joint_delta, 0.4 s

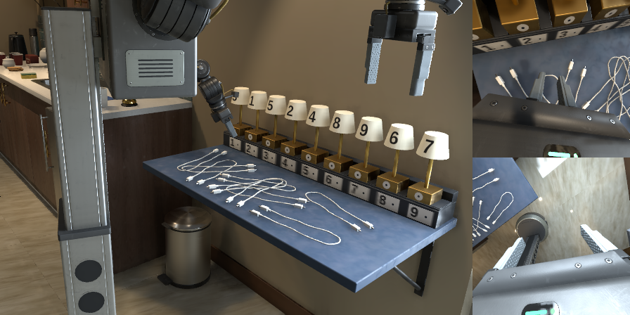R joints -22 133 22 119 -62 30 143, 418 -434 492, 0 0 -100, 0 -100 0, 110. L joints 20 70 -47 95 -36 -22 87, 478 518 129, 46 -4 -88, -8 -100 0, 25. Torso joints 923. Base. Camera -110 -1039 604, 34 88 -33, 94 -35 3

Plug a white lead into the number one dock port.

L471488509466527455583500
